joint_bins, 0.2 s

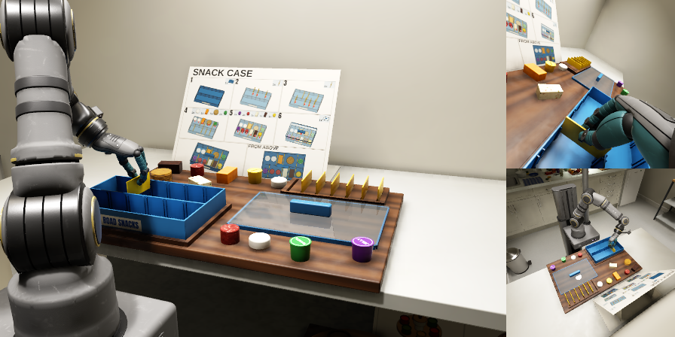R joints -33 19 8 104 -44 81 153, 430 133 82, 29 -9 -95, 0 -100 9, 0, tips 13 34 105, 18 44 105, 4 44 105. Torso joints 493. Base. Camera -365 -441 406, 88 35 -31, 36 -93 -2

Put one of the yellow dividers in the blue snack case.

127 130 128 133 125 122 137 1 128 128 128 128 128 128 128 128 128 128 128 128 128
